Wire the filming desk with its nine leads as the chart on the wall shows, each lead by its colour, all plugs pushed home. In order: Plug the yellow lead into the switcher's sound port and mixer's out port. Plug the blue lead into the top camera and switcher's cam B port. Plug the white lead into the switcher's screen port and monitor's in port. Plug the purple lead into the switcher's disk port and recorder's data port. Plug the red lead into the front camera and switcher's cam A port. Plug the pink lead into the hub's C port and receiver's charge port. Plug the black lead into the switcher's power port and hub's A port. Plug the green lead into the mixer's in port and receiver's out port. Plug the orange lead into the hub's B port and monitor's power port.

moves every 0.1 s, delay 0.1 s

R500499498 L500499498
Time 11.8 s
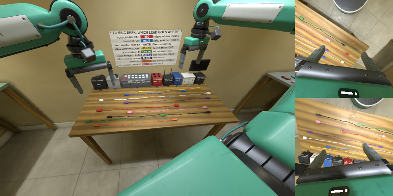C543 R553555371499600500410499456110e621505307 L448558327499600499411499455110e377517270 E473543

E510500
L499499499 E534501
E563501
E581501
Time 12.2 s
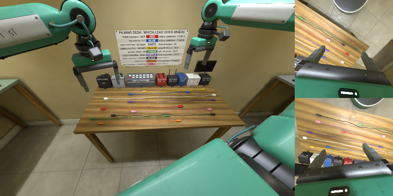C543 R565555367499600500407499463110e627505297 L456558330499600499407499462110e381517279 E478543

E577501
E553501
hold
hold
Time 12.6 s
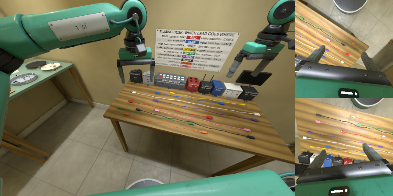C544 R603555340499600500400499492110e642505255 L489558338499600499400499491110e401517311 E495543

hold
hold
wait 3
B503500492
B510500477
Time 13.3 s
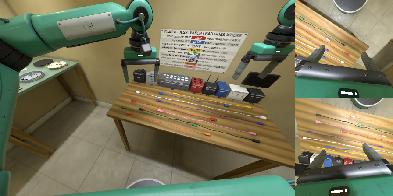C544 R605555338499600500400499494110e642505252 L491558338499600500400499493110e403517313 E496543

B517500462
B522500449
B526500439
R499498498 B528499434
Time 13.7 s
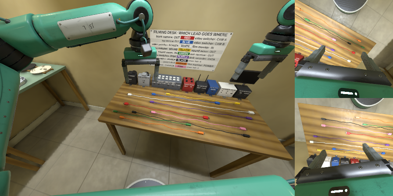C543 R606555339499600500400499494110e643505251 L491558339499600500400499493110e406517317 E496543

B528499435
B526499440
B521500450
B515500463
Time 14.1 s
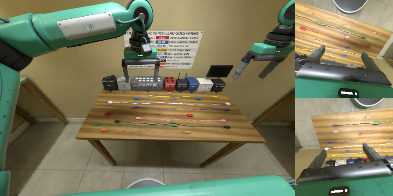C544 R605555338499600500400499494110e643505250 L491558338499600499400499493110e405517316 E496543

B508500480
hold
hold
hold
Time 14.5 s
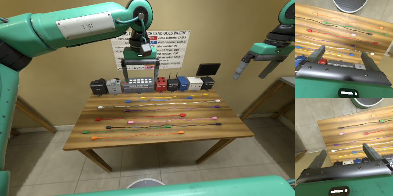C544 R605554338499600500400499494110e642505252 L491558338499600499400499493110e403517313 E496543

hold
hold
hold
hold
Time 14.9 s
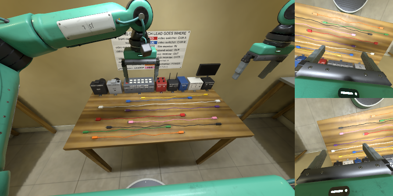C544 R605554338499600500400499494110e642505252 L491558338499600500400499493110e403517313 E496543

hold
L494504504503500500500
L488510510507501500500
L480518516511501500500
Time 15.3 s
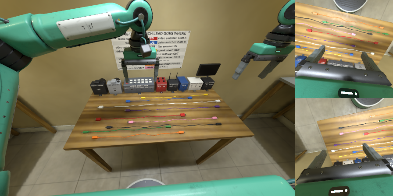C544 R605554338499600500400499494110e642505252 L490559339499600501400499493110e402517313 E496543

L474523522515501500500
L472526525517502500500
L472526526518502500500
L471526526518501501500
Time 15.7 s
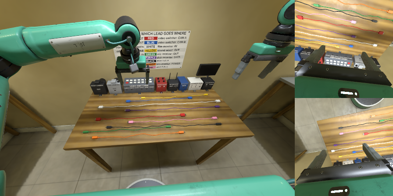C544 R605554338499600500400499494110e642505252 L480569349499598522400500496110e392522311 E496543

L471526526518501501500
L472525526518502500500
L471525525518502500500e476517489
L472524524517502501500
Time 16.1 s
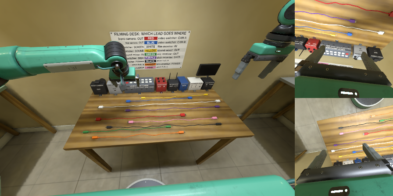C544 R605554338499600500400499494110e642505252 L468581361499588547400500498110e380529307 E496543

L474522522516501501500
L480516517512501500500
L488510510508501500500
L494503504
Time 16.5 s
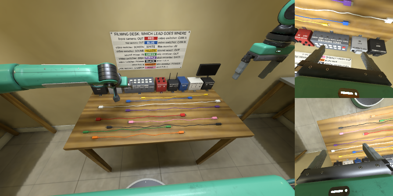C544 R605554338499600500400499494110e643505252 L458591371500576566400500500110e372537302 E496543

hold
L499499499
hold
R499499499
hold
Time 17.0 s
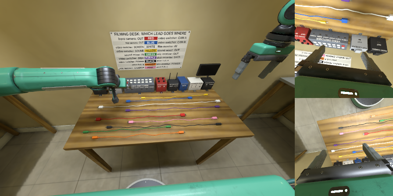C544 R605554338499600500400499494110e643505252 L456592372500573568400500501110e371538302 E496543

L499499498
L499498498
hold
hold
hold
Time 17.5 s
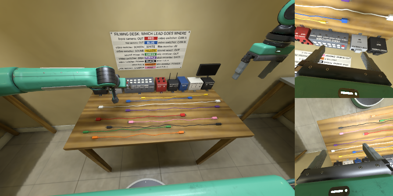C544 R605554338499600500400499494110e643505252 L456591372500573568400500501110e371538302 E496543

hold
R501499498
R504500498501501500500
R507501498502503500500
R510502497502504500500e502502495
R513503497502504500500e503502493
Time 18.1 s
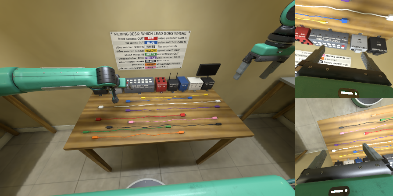C544 R607555338499600502400499496110e644506251 L456591372500573568400500501110e371538302 E496543

R515504497503505500500e505505491
R518505496504506500500e506508490
R520507496504506500500e507510488
R521509496504506500500e507511488
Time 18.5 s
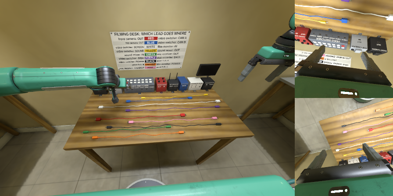C544 R614557337499600506400499504110e646509246 L456592372500573568400500501110e371538302 E496543

R521511496504507500500e508514488
R521513495504507501500e509517488
R520516496504507501500e509518488
R519518497505507501500e509520489
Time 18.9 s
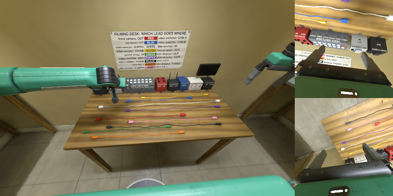C544 R623561336499599511401497513110e650516240 L456591372500573568400500501110e371538302 E496543

R517520498505506501500e509522490
R514522500505506502500e509525493
R511524502505506502500e509528495
R507526504505505502500e508528498
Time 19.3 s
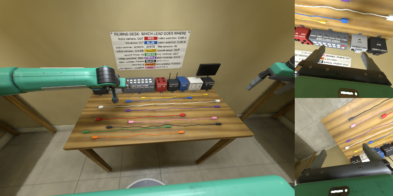C544 R632572336497598520403493523110e654527234 L456591372500573568400500501110e371538302 E496543

R503526506504504502500e507528501
R498526508504503502500e506530506
R493526511505501501500e506534508
R488525515506500501500e505534511
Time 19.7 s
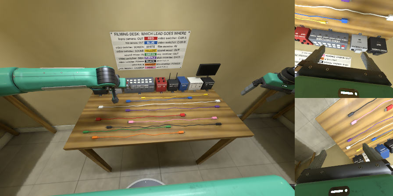C544 R634584339495596527405487529110e657538234 L456591372500573568400500501110e370538302 E496543

R483523517506500501500e503529515
R479521519505499501500e502526518
R475518521506497501500e501524521
R472515522506497500500e499522523
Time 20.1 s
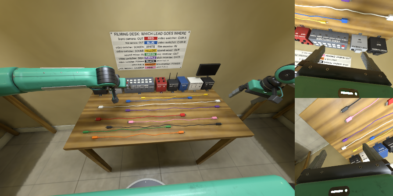C544 R628595347493594534405483528110e659551239 L456591372500573568400500501110e370538302 E496543

R469511522506496500500e498520525
R467508523507495499500e496515526 Le501499500
R466505522507495498500e496511526
R462501524508494498500e494507530 Le501500500
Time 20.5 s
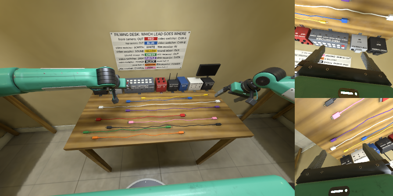C544 R617601356491591541404481521110e658559249 L456592372500573568400500501110e371538302 E496543

R463499522508494497500e494502529
R466496520508494497500e494500526
R467494517507493497500e493497526
R469493515506494497500e493495525
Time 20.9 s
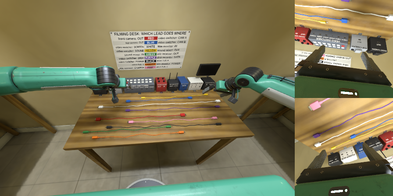C544 R600601367491585551402484510110e656560261 L456591372500573568400500501110e371537302 E496543

R470492514507494496500e492493525
R472491512507494496500e493493521
R475491510506495496500e492491519 Le501501501
R478491508506495496500e492489517
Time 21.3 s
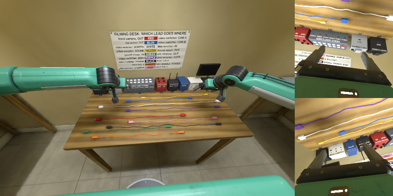C544 R588598374490581558401489499110e652557270 L456592372500573568400500501110e371537302 E496543

R481490507505495496500e493490515
R483491506505496497500e494489512
R485493505504497497500e494489512
R488492504504497497500e494492511
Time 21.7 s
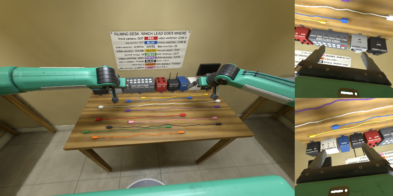C544 R579595378491576564400495492110e650552276 L456591372500573568400500501110e371537302 E496543

R490493503503497498500e495491508
R492496501502498498500
R495495501502499499500
R497496500501499499500 L499498499
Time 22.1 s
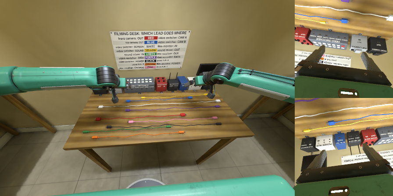C544 R575592380491574567401499488110e648548279 L456591372500573568400500501110e371537302 E496543

hold
R499499499
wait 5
R499498498
hold
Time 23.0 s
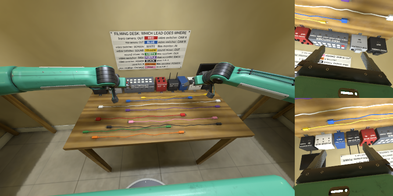C544 R574591380491573567401500487110e648548280 L456591372500573568400500501110e371537301 E496543

R499498498
hold
hold
R503500501500503501460 L501501501500497499460
R507503503499507501460 L504504503500493499460
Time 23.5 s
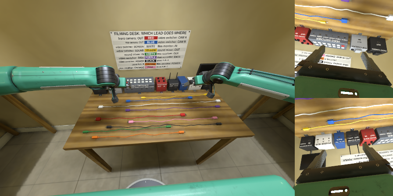C544 R574591380491573567401500487110e648548280 L456591372500573568400500500110e371537302 E496543

R512507506498512501460 L507508506498488498460
R517510509498516502460e495499510 L510511508497484497460
R519511510498517503460e494497510 L511511509498482497460
R520510509497518502476e493499512 L511511508498482497478
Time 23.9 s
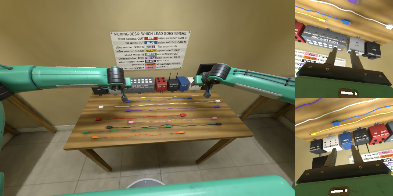C544 R581596383502575566400497507032e647550282 L460596375489575565402503480030e378539308 E496543

R518510508497518502500e493501512 L510512508497482497500
R518510509497518502500e492500513 L510511508497482497500
R519510509498518502500 L511512507497482497500
R518510508498518502500 L511511508498482497500
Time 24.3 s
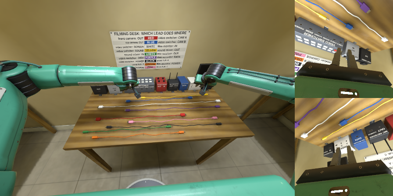C544 R588600387515578560405494531019e644548287 L464600379477578558410505457019e391541316 E496543

R519510508497518502500 L511511508498482497500
R518510508497518502500 L511512508497482497500
R518510508497518503500 L511512507497482497500
R518510508497517503500 L511512507498482497500
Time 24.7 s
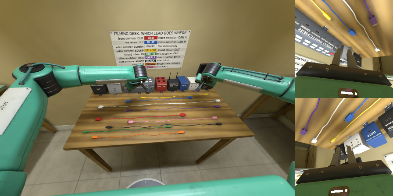C544 R598606391528582549419493559019e641550291 L470606383465582544428507431019e404546321 E496543

R518510508497518502500 L511511507498482497500
R517509508498518502500e488501515 L512511507497482497500
R517510508498517502500e487502516 L511511508498482497500
R517510507497518502500e486502516 L512512507498482497500
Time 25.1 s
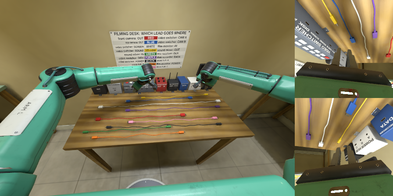C544 R606611396536586537439493578019e636551297 L476612387458585530451506413019e417551325 E496543

R517510507497518502500e485505517 L512511507497482497500
R517509508498517502500 L512511507497482497500
R517510507498517502500 L512511506498483497500
R517509506497518502500 L513512506498483497500
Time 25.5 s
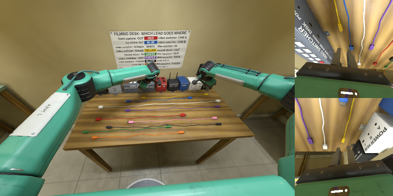C544 R613616399541588524459494591019e631553303 L481616390455588516474504404019e431557326 E496543

R515509507497517502500 L512511507498483497500
R514509506498516502500 L511510506498484497500
R510506504499512501500 L509507504499488498500
R506502502499507501500 L505503501500493499500
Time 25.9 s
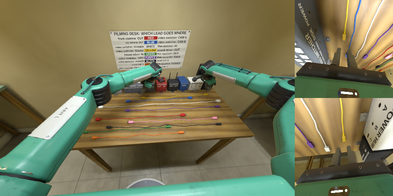C544 R621621402541591507487498599019e625556309 L487622394457590499502500400019e446562325 E496543

R502499500500503500500 L501501499500497500500
L499500499500499500500
R499498499500500500500
hold
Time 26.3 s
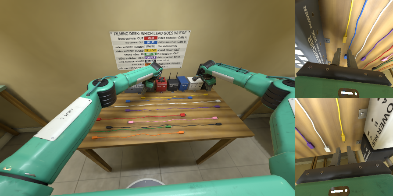C544 R622622403541591505491499600019e623557311 L488623395458590497507500400019e452563325 E496543

hold
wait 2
L498498498
L498498497
hold
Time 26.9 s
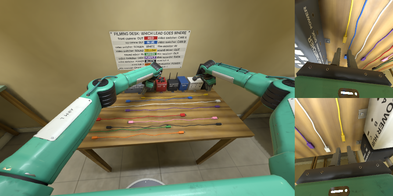C544 R622622403541591505491499600019e623557311 L488623395457590497507500400019e452563325 E496543

hold
hold
R501510500500502500500 L499510499
R501521501500504500500e488511510 L498521500
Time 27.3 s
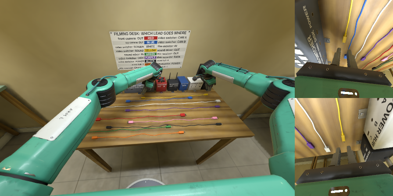C544 R622622403541591505491499600019e623557311 L488623394458590497507500400019e451563325 E496543

R501526501500504499500e488513508 L498526500
R500522500500503499500e489511507 L498523499
R500517498 L499518498
R499511498 L499512498
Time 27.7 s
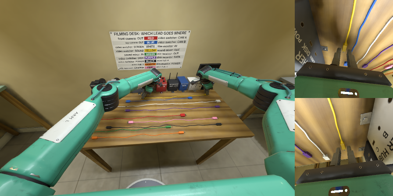C544 R623633404542591502497499600019e619561313 L488633395457590497507500400019e454569323 E496543

R498505499 L499505498
R499501499
hold
R500498499501500500481 L499499498500499500481
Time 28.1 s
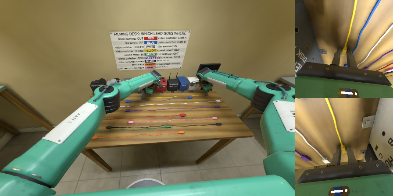C544 R623636404542591502497499600019e618563314 L488637395457590497507500400019e455571323 E496543

hold
R499498498500500500500
L498499498
hold
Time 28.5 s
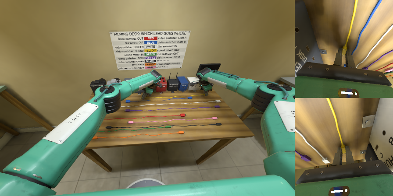C544 R623636404542591502497499600011e619563314 L488637395457590497508500400011e456571323 E496543

R499498499
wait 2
R499492499500498500500 L499493498500502499500
R498484499500495500500 L499485498500505499500
R495475498500491500500 L497474497501508500500
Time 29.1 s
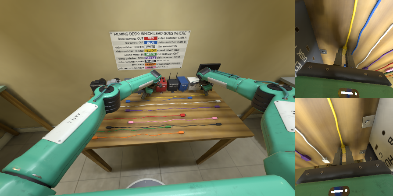C544 R623635404542591503496499600011e619563313 L488636395458591497506500400011e454570323 E496543

R490470496500488500500 L497468496501510500500
R478473493500485500500 L496472495500514500500
R466480490500483500500 L496480493499517500500
R460485489500482500500 L495485493499518500500
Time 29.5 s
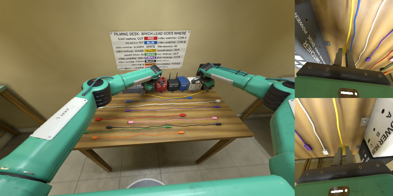C544 R618624403541591510478499598011e624558309 L487625394458591505490501401011e444563326 E496543

R458487488500482500500e502489497 L494486492500518500500
R456488488499482500500 L494487491500517500500
R454488489499482501500 L494489492500517500500
R455491492500481501500 L494490495500518500500
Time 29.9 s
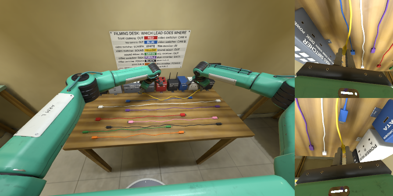C544 R600618398537591521452499588011e627553307 L485618391460590516463500407011e433558327 E496543

R456493493500482500500 L494493496500518500500
R455495494500482500500e490497509 L495494497500518499500
R454495496500482500500e488496510 L495495498500518499500e482499498
R454496496500482500500e486498511 L495496498500518500500
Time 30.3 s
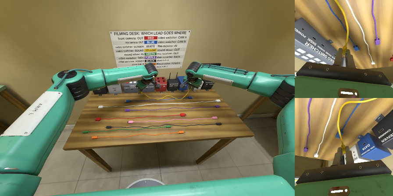C544 R580616395529591531429499571011e625552309 L483616389466591526439500421011e423555326 E496543

R454497496500482500500e486501511 L495497498500518500500
R455496496500482500500e484499512 L495496500500518500500
R455498496500481500500e484500512 L495498499500518500500
R457500498500482500500e483501512 L495500500500518500500
